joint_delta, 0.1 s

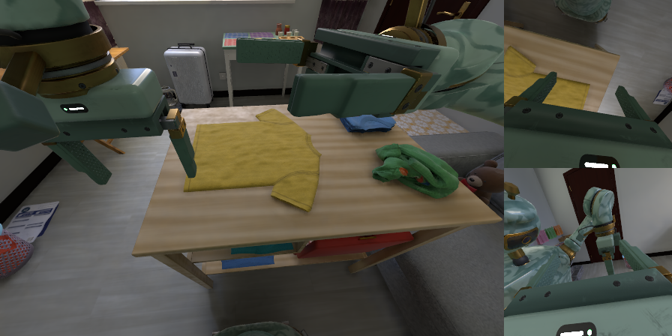R joints 108 60 -72 131 -8 35 -79, 376 -37 362, -22 97 10, 97 22 -6, 110. L joints 146 37 -94 122 162 -110 119, 393 123 233, 0 0 -100, 0 100 0, 110. Torso joints 163. Base. Head -6 49. Camera 229 -8 410, 66 -6 -75, -10 -100 0

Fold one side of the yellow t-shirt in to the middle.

R437509499510683294624500 B500500500
